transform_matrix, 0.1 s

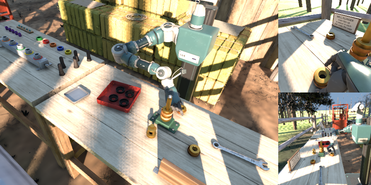R 389 129 23, -26 47 -84, 87 49 1, 45, tips 15 5 125, 15 88 126, 6 43 74, -10 40 66, -22 39 60. Base. Camera 1125 300 731, -65 -40 -65, -56 83 5
matrix: -0.416 0.871 -0.261 0.389 0.732 0.491 0.472 0.129 0.539 0.006 -0.842 0.023; gripper: 0.045; thumb: 0.015 0.005 0.125; index: 0.015 0.088 0.126; middle: 0.006 0.043 0.074; ring: -0.010 0.040 0.066; little: -0.022 0.039 0.060
base: 0.000 0.000 0.000

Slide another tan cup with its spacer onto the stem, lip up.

matrix: -0.416 0.872 -0.259 0.389 0.733 0.490 0.472 0.129 0.539 0.006 -0.842 0.017
